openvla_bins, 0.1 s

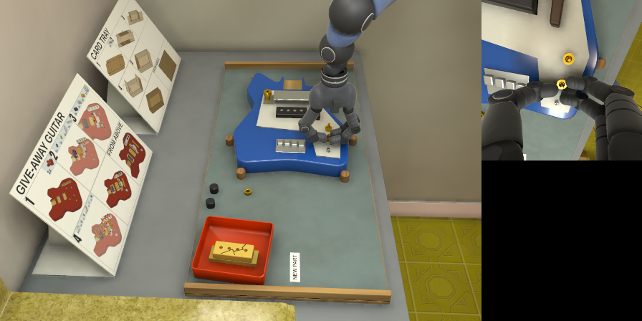R 224 -52 1312, 5 74 67, 100 -7 0, 6, tips 0 -17 159, 15 15 161, -15 7 158. Base. Camera 911, -5 -74 -67

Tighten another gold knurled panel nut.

127 128 128 130 155 152 0 128 128 128 128 128 128 128 128 128 128 128 128
